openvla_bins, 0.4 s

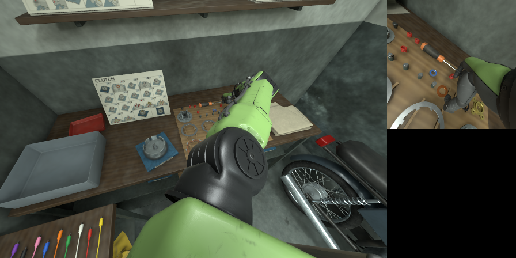R 226 -159 916, -1 66 75, -32 -72 62, 32, tips 16 13 113, 16 77 107, 6 44 74, -10 40 66. Base. Head -66 52. Camera 691, 0 -61 -79

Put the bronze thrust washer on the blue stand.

128 145 149 128 128 128 82 128 129 127 128 128 129 129 128 128 129 128 128 128 128 128 128 128
